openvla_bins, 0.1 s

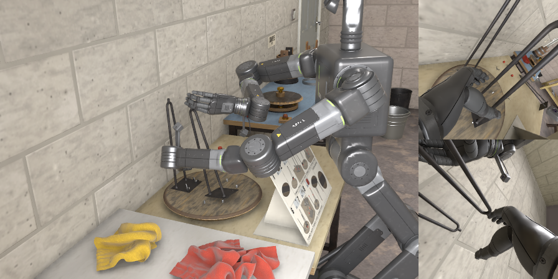R -41 -144 1519, -78 -41 48, -60 27 -75, 89, tips 15 -5 124, 21 99 126, 4 98 125, -12 99 122, -28 98 106. L -25 65 1535, 79 11 60, 60 -1 -80, 85, tips 15 3 125, 21 -96 125, 4 -96 126, -12 -97 122, -28 -97 106. Base. Camera 818, -4 -93 -37

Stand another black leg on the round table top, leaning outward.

128 128 128 128 128 128 234 128 128 128 128 128 128 128 128 128 128 128 128 128 128 128 133 129 132 128 128 128 223 128 128 128 128 128 128 128 129 128 128 128 128 128 129 128 128 128 128
